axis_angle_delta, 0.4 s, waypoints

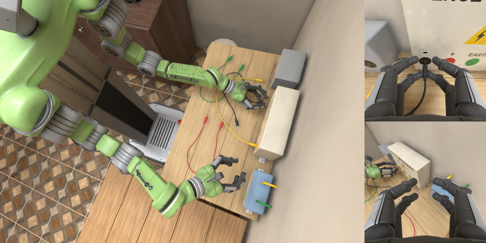R 642 -146 1112, 58 58 -58, 71 -71 0, 31, tips 18 -24 147, 18 24 146, -18 24 146, -18 -24 146. L 667 187 918, 89 -1 -46, -1 -100 0, 26, tips 18 21 147, 18 -21 146, -18 -12 145, -18 12 145. Base. Camera 629 -198 1847, -28 20 -94, 92 34 -20

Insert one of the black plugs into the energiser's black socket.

right position: 0.0 0.0 0.0; gripper: 3.2; thumb: 0.0 -0.1 0.0; index: 0.0 0.0 0.0; middle: 0.0 0.0 0.0; ring: 0.0 0.0 0.0
left position: 1.0 0.0 0.1; gripper: 2.6; middle: 0.0 1.3 -0.6; ring: 0.0 -1.3 -0.6
base: 0.0 0.0 0.0
